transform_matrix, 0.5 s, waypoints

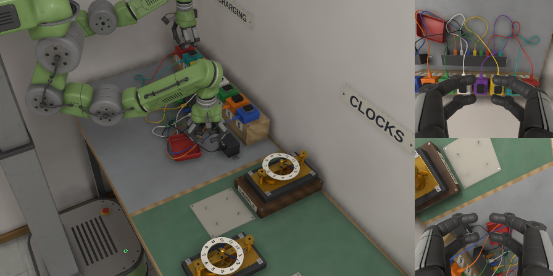R 428 -360 982, 0 0 -100, -92 40 0, 17, tips 19 -16 131, 18 17 130, -18 16 131, -18 -16 131. L 569 54 1070, -1 0 -100, -1 100 0, 24, tips 19 20 131, 18 -20 131, -18 -20 130, -18 20 131. Base. Camera -88 -1292 1966, 36 64 -68, 87 -49 -1
right matrix: -0.403 -0.915 -0.004 0.428 -0.915 0.403 0.000 -0.360 0.001 0.004 -1.000 0.982; gripper: 0.017; thumb: 0.019 -0.016 0.131; index: 0.018 0.017 0.130; middle: -0.018 0.016 0.131; ring: -0.018 -0.016 0.131
left matrix: -1.000 -0.007 -0.014 0.569 -0.007 1.000 0.002 0.054 0.014 0.002 -1.000 1.070; gripper: 0.024; thumb: 0.019 0.020 0.131; index: 0.018 -0.020 0.131; middle: -0.018 -0.020 0.130; ring: -0.018 0.020 0.131
base: 0.000 0.000 0.000

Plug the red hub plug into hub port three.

right matrix: -0.403 -0.915 -0.004 0.428 -0.915 0.403 0.001 -0.360 0.001 0.004 -1.000 0.982; thumb: 0.019 -0.017 0.131; middle: -0.018 0.015 0.131; ring: -0.018 -0.016 0.130
left matrix: -1.000 -0.008 0.000 0.572 -0.008 1.000 0.003 0.054 0.000 0.003 -1.000 1.073; thumb: 0.018 0.021 0.131; index: 0.018 -0.020 0.130; middle: -0.018 -0.020 0.131
